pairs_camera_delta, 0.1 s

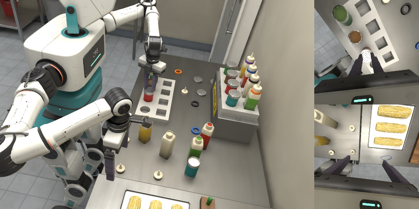R -132 185 868, -11 75 66, -21 63 -75, 128. L -39 -86 1344, -11 75 66, 85 41 -33, 32. Base. Camera 1780, 11 -75 -66

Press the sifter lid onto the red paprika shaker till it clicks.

R: position x=+0 y=+0 z=+0 | L: position x=-1 y=+7 z=+6 rotation rx=+0.0 ry=-0.1 rz=+0.0
